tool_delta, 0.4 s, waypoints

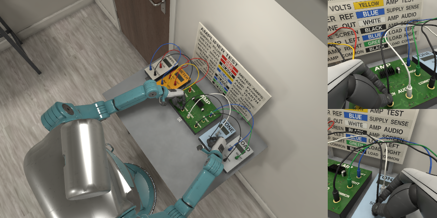R 235 1270 328, -28 84 46, 84 -2 55, 0, tips 17 37 125, 16 54 126, 7 45 66. L 96 1270 510, 35 84 -41, -79 2 -62, 0, tips 17 -38 124, 16 -53 125, 6 -44 66. Base. Camera 1348, 0 93 36, 100 0 0

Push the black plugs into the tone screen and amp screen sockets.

R499500502502499501501t499500499i500501499m500499503 L499500502498499499500t498500499i500498499m500500502 B500500500
